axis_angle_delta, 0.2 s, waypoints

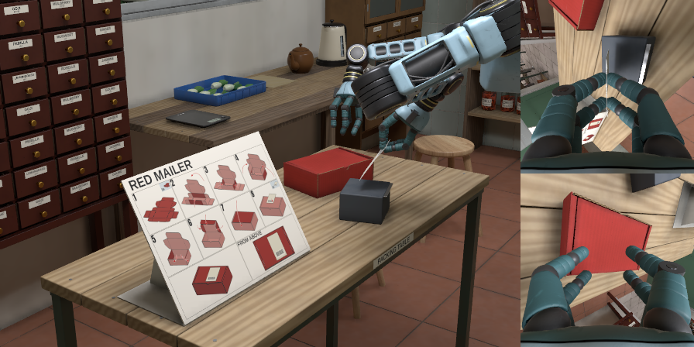R 517 -251 150, 2 56 -83, 24 80 55, 45, tips 18 -30 131, 19 31 131, -19 30 131, -19 -31 131. L 337 22 193, 58 2 -81, -81 -3 -59, 0, tips 18 5 131, 19 -7 131, -19 -6 130, -19 6 130. Base. Camera 2 1788 739, 34 -88 -33, -94 -35 -1

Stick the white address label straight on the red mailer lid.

right position: 0.0 0.0 0.0; thumb: 0.0 0.0 0.0; index: 0.0 0.0 0.0; middle: 0.0 0.0 0.0; ring: 0.0 0.0 0.0
left rotation: 0.37 -0.90 0.25 0.1; gripper: 0.1; thumb: 0.0 -0.9 -0.4; index: 0.0 1.4 -0.7; middle: 0.0 1.0 -0.5; ring: 0.0 -0.9 -0.4
base: 0.0 0.0 0.0
